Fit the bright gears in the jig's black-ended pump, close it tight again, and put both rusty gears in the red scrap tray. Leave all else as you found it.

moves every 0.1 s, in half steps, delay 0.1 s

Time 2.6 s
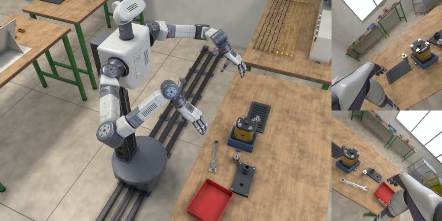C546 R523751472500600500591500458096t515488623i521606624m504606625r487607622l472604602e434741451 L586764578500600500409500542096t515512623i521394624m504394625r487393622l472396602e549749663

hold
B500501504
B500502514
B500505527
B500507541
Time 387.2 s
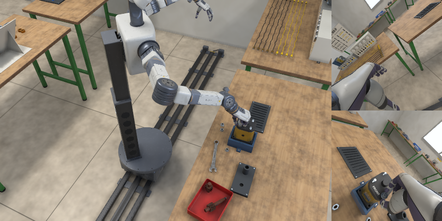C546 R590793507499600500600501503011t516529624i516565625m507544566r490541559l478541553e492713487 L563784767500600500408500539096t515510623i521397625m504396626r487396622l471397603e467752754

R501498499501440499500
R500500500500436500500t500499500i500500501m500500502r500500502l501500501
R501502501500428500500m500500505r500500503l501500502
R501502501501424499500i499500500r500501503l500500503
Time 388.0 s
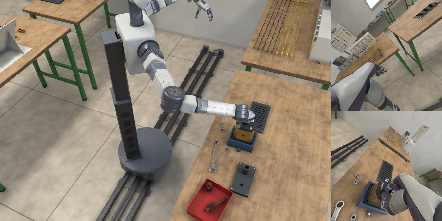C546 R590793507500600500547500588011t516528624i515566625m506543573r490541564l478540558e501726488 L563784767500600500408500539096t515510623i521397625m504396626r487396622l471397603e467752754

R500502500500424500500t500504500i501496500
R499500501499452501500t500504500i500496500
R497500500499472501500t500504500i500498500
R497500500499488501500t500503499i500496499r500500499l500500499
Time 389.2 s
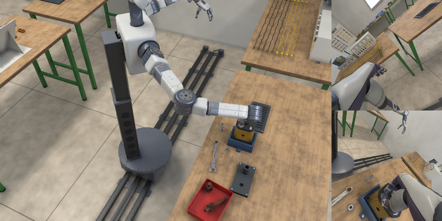C546 R590793508500600500503500600004t515533624i516560625m507544568r490540560l479540555e515736494 L563784767500600500408500539096t515510623i521397625m504396626r487396622l471397603e467752754

R499500499500586500500
R499500499500610500500t503513496m500500497r500501498l500501498
R499500499500610500500
R500500497499598499500e438442486
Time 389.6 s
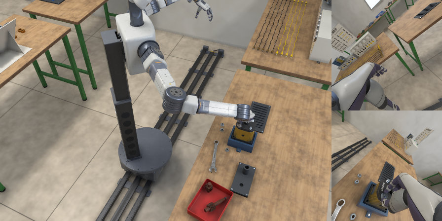C546 R590793508499600500559501581003t514534624i516560625m507544564r490541557l479540552e502727488 L563784767500600500408500539096t515510623i521397625m504396626r487396622l471397603e467752754

R500500497499588499500m500501499r500501499l500501499
R499500496499578499500
R497500497500568500500
R499500499500560500500i502486495r499501499e500452508
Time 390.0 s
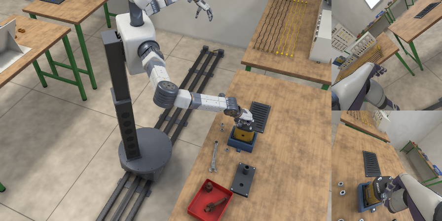C546 R590793507499600500591501541004t515534624i516561625m507544563r490542557l478541551e493717486 L563784767500600500408500539096t515510623i521397625m504396626r487396622l471397603e467752754

R499500499500558500500
R497500500499560499500e501482504
R497502500499566499500e495524494
R499500499499572499500e499550490
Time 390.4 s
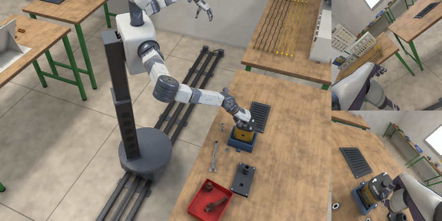C546 R590793508499600500600501496004t515534624i515561625m507545563r490543556l478542551e493710488 L563784767500600500408500539096t515510623i521397625m504396626r487396622l471397603e467752754

R499500499500576500500
R499500499499590501500
R499500499499610501500
R500500500499624501500
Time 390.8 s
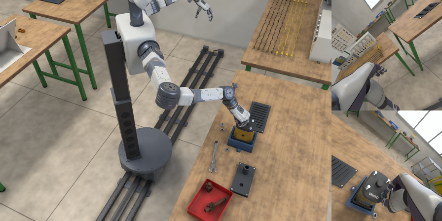C546 R590793507500600501582501443004t516534624i516561625m507545563r490543556l478542551e495718487 L563784767500600500408500539096t515510623i521397625m504396626r487396622l471397603e467752754

R500500500499628501500
R499500499499628501500
R499500499499626501500t501511497i502489496e591580552
R499500501498584504500t501505499i501496499
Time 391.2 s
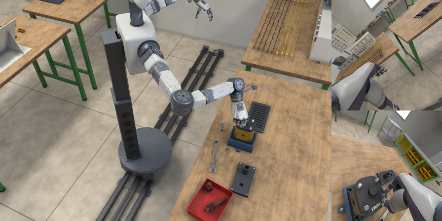C546 R590793507501600501511501401004t515533624i516559625m507545563r490543556l478542551e511735492 L563784767500600500408500539096t515510623i521397625m504396626r487396622l471397603e467752754

R499500501498526504500t500501500i499502501
R497500500499468501500t501498500i499503500
R496500498500428500500t501496500i500504500
R499500499501398499500
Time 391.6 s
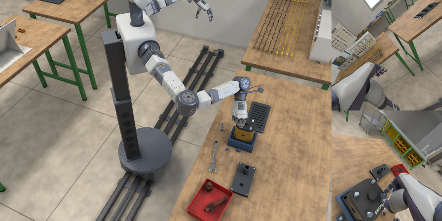C546 R590793508500600500493500400007t515532624i515562626m507545563r489543556l478542551e517740496 L563784767500600500408500539096t515510623i521397625m504396626r487396622l471397603e467752754

R500500497501382499500i500502500
R500500500500374500500
R499500501500372500500
R498500504501386499500
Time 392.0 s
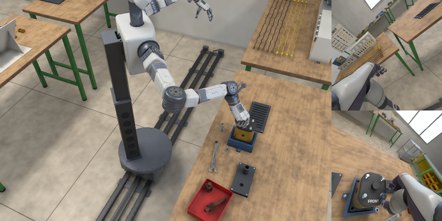C546 R590793507499600500571500430012t516529624i515566625m507545563r489543556l478542551e502726488 L563784767500600500408500539096t515510623i521397625m504396626r487396622l471397603e467752754

R501502501503406500500
R503502500503418500500e477454502
R501502499501426499500
R500502500501434499500
